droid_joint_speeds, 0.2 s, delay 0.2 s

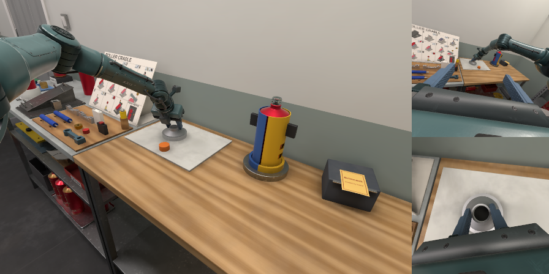R joints 92 4 124 70 -73 -35 121, 565 -562 53, 45 -30 -84, -54 -84 1, 41. L joints 23 34 -4 117 -71 68 -37, 425 113 326, 18 -98 -7, -98 -18 9, 110. Torso joints 407. Base. Camera -275 -433 461, 84 -26 -48, -29 -96 2

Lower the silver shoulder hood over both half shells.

[0.27, -0.09, -0.16, 0.28, -0.14, -0.18, 0.05, 0.72, 0.00, 0.00, 0.00, 0.00, 0.00, 0.00, 0.00, 0.00, 0.000, 0.000, 0.000, 0.00]
